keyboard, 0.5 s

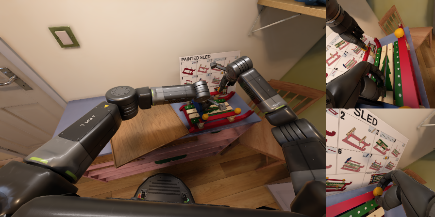R 351 440 513, -1 100 0, 52 1 86, 21, tips 14 29 124, 23 66 125, 6 64 125, -10 43 56, -22 42 51. L 234 501 399, -1 100 0, -72 -1 -69, 15, tips 15 -32 124, 24 -62 125, 6 -62 125, -10 -40 66, -21 -39 60. Base. Head 3 49. Camera 580, 0 78 63, 100 0 0

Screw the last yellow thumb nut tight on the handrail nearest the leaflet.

R> e36 x15 L> z14
